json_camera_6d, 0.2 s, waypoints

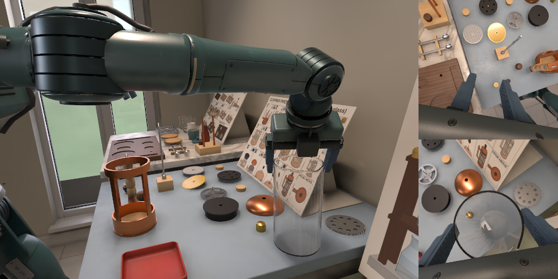R 177 52 532, 13 70 71, 99 -3 -15, 99. L -272 -151 912, 46 88 12, -22 25 -94, 38. Base. Camera 367, -6 -97 -24
{"right": {"position": [0.177, 0.052, 0.532], "rotation": [0.079, -0.718, 0.692, 0.989, -0.031, -0.145], "gripper": 0.099}, "left": {"position": [-0.272, -0.151, 0.912], "rotation": [0.857, -0.409, -0.312, -0.225, 0.248, -0.942], "gripper": 0.038}, "base": [0.000, 0.000, 0.000]}

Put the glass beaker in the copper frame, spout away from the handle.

{"right": {"position": [0.176, 0.046, 0.531], "rotation": [0.081, -0.715, 0.694, 0.988, -0.035, -0.151], "gripper": 0.086}, "left": {"position": [-0.272, -0.151, 0.912], "rotation": [0.857, -0.409, -0.312, -0.225, 0.248, -0.942], "gripper": 0.038}, "base": [0.000, 0.000, 0.000]}
